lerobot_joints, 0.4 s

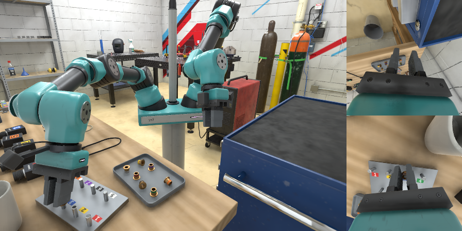R joints 13 65 30 154 -58 15, 894 -409 929, 38 -17 -91, -40 -91 0, 13. L joints -25 45 94 -46 34 -10, 721 -1 997, 39 -6 -92, 86 39 34, 25. Camera 1264 -222 1250, -92 16 -37, 17 99 0
{"right_j1.pos": 13.4, "right_j2.pos": 64.8, "right_j3.pos": 29.6, "right_j4.pos": 153.8, "right_j5.pos": -57.6, "right_j6.pos": 14.9, "right_grip.pos": 14, "left_j1.pos": -25.4, "left_j2.pos": 44.8, "left_j3.pos": 94.3, "left_j4.pos": -45.5, "left_j5.pos": 34.0, "left_j6.pos": -9.9, "left_grip.pos": 27}

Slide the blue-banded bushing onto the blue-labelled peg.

{"right_j1.pos": 13.7, "right_j2.pos": 65.1, "right_j3.pos": 30.9, "right_j4.pos": 153.6, "right_j5.pos": -56.0, "right_j6.pos": 15.4, "right_grip.pos": 0, "left_j1.pos": -25.4, "left_j2.pos": 44.8, "left_j3.pos": 94.3, "left_j4.pos": -45.5, "left_j5.pos": 34.1, "left_j6.pos": -9.9, "left_grip.pos": 27}
